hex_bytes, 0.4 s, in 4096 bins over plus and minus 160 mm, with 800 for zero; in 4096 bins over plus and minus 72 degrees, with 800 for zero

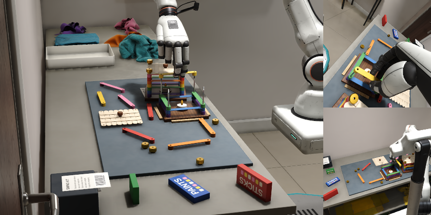R 59 562 1841, 0 100 3, 19 3 -98, 12, tips 21 49 177, 34 82 179, 9 83 178, -15 61 79, -31 60 72. Base. Camera 711, 0 36 93, 100 0 0

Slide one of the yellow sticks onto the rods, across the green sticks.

80581C853800800800FFF800800800800800800800800800800800800800800800800800800
